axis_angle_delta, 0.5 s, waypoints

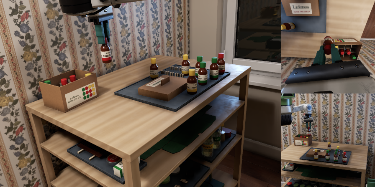R 831 4 236, 0 0 -100, -24 97 0, 23. Base. Camera 50 644 412, 64 -67 -38, -74 -66 -8

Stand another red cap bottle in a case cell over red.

position: 6.1 9.3 -1.1; rotation: 0.37 -0.25 -0.89 0.4; gripper: 0.0
base: 0.0 0.0 0.0
